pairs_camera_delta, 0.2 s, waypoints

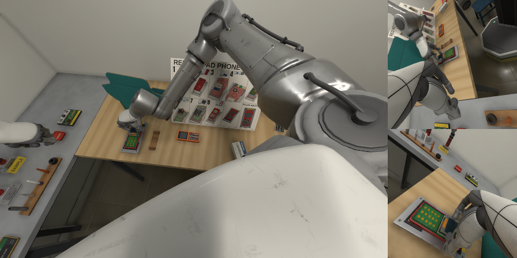R -285 6 697, 0 49 87, -99 -12 7, 19, tips 16 26 122, 18 74 124, 7 48 72, -11 45 63. L -542 55 526, -30 33 90, -91 17 -37, 2, tips 17 -37 122, 19 -64 124, 7 -47 81, -11 -43 71. Base. Head -29 60. Camera 1443, 0 -50 -87

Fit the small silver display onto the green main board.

R: position x=+1 y=+1 z=+0 rotation rx=+0.0 ry=+0.4 rz=+1.5 grip=-15 thumb thumb_x=+0 thumb_y=+4 thumb_z=-1 index index_x=+1 index_y=-4 index_z=-1 middle middle_x=+0 middle_y=+0 middle_z=+0 ring ring_x=+0 ring_y=+0 ring_z=+0 | L: position x=+0 y=+0 z=+0 grip=+1 thumb thumb_x=+0 thumb_y=-1 thumb_z=+0 index index_x=+0 index_y=+0 index_z=+0 middle middle_x=+0 middle_y=+0 middle_z=+0 ring ring_x=+0 ring_y=+0 ring_z=+0 | base forward=+0 left=+0 turn_left=+0.0
